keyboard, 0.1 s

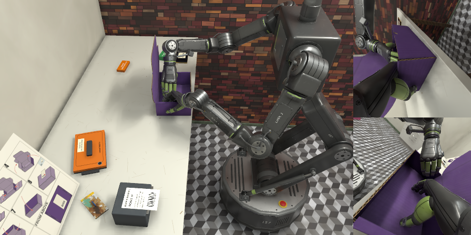R -40 895 1158, -3 100 -1, -1 -1 -100, 88, tips 16 -4 124, 21 98 125, 4 100 125, -13 99 121, -27 98 106. L -59 877 1000, -71 70 0, 0 0 -100, 4, tips 14 -39 122, 20 -57 124, 5 -58 124, -13 -58 122, -27 -59 109. Base. Camera 1711, -2 68 73, 100 2 0

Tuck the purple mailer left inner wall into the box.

R> a11 s1 e1 x1 L> a14 e1 x4
